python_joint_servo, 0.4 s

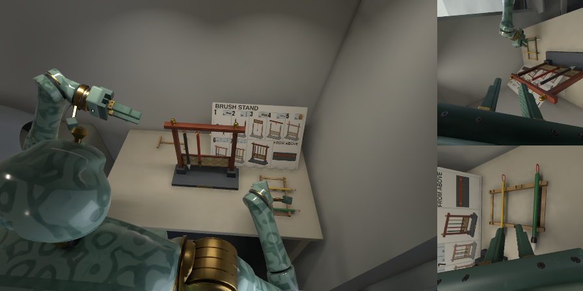R joints -1 40 10 133 52 -108 -49, 438 -429 102, 55 -31 -78, -84 -25 -49, 21. L joints 81 21 -28 109 128 -100 -93, 456 5 457, 2 -90 -45, 42 41 -81, 33. Torso joints 256. Base. Camera -23 -257 893, 67 3 -74, 6 -100 2
right.servo_j([-0.022, 0.698, 0.174, 2.321, 0.905, -1.891, -0.854])
right.gripper.move(0.021)
left.servo_j([1.406, 0.365, -0.496, 1.897, 2.242, -1.754, -1.631])
left.gripper.move(0.033)
torso.move(0.256)
base.move(0.000, 0.000, 0.000)

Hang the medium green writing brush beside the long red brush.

right.servo_j([-0.207, 0.678, 0.430, 2.248, 1.169, -1.696, -0.966])
left.servo_j([1.315, 0.311, -0.405, 1.972, 2.162, -1.749, -1.887])
